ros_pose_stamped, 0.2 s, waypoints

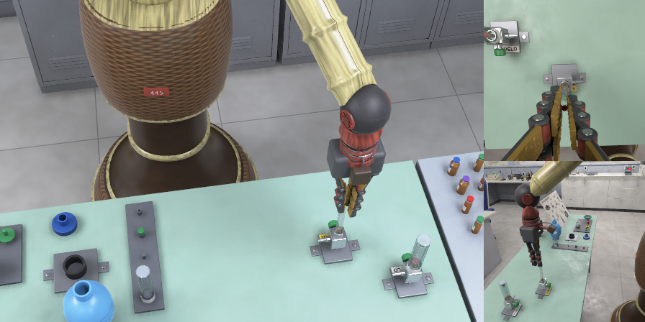R 632 391 965, 1 0 -100, 14 -99 0, 6. Camera 1432 159 2202, -59 2 -81, 3 100 0
pose: {position: {x: 0.6319, y: 0.3911, z: 0.9648}, orientation: {x: 0.998, y: 0.068, z: 0.004, w: 0.001}}
gripper: {position: 0.0063}

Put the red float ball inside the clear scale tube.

pose: {position: {x: 0.6320, y: 0.3913, z: 0.9648}, orientation: {x: 0.998, y: 0.068, z: 0.004, w: -0.003}}
gripper: {position: 0.0041}
